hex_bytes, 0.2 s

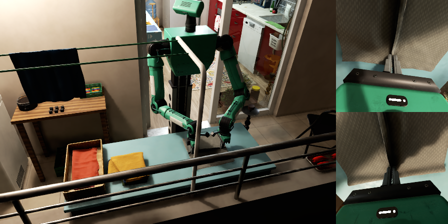R 170 1199 1235, 0 100 -1, 25 -1 -97, 3. L 378 1199 1287, 0 100 1, -24 -1 97, 4. Base. Camera 2013, 0 58 82, 100 -1 0

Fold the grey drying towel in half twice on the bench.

800807785800800800F2F8037FE791800800800F23800800800
